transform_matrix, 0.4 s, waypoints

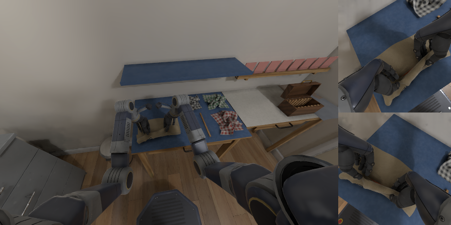R 497 -53 838, -51 22 -83, 86 13 -50, 5, tips 15 37 123, 21 58 125, 4 56 125, -12 62 121, -27 54 109. L 494 63 840, -51 -22 -83, -86 12 50, 7, tips 15 -36 124, 21 -57 125, 4 -58 125, -13 -58 121, -27 -59 109. Base. Head -9 49. Camera 111 -12 1442, 65 -10 -75, -15 -99 0
right matrix: 0.006 0.859 -0.512 0.497 0.966 0.127 0.224 -0.053 0.257 -0.496 -0.829 0.838; gripper: 0.005; thumb: 0.015 0.037 0.123; index: 0.021 0.058 0.125; middle: 0.004 0.056 0.125; ring: -0.012 0.062 0.121; little: -0.027 0.054 0.109
left matrix: 0.014 -0.860 -0.510 0.494 -0.967 0.118 -0.224 0.063 0.253 0.496 -0.831 0.840; gripper: 0.007; thumb: 0.015 -0.036 0.124; index: 0.021 -0.057 0.125; middle: 0.004 -0.058 0.125; ring: -0.013 -0.058 0.121; little: -0.027 -0.059 0.109
base: 0.000 0.000 0.000
head: -0.149 0.850

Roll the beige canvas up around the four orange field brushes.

right matrix: 0.034 0.797 -0.603 0.507 0.966 0.128 0.223 -0.052 0.255 -0.591 -0.766 0.834; gripper: 0.003; thumb: 0.016 0.038 0.123; index: 0.021 0.056 0.125; middle: 0.004 0.055 0.124; ring: -0.012 0.061 0.121
left matrix: 0.041 -0.799 -0.601 0.503 -0.967 0.119 -0.224 0.063 0.250 0.590 -0.768 0.836; thumb: 0.015 -0.035 0.124; index: 0.021 -0.058 0.126; middle: 0.004 -0.058 0.126; ring: -0.013 -0.059 0.121; little: -0.027 -0.061 0.109
head: -0.151 0.850
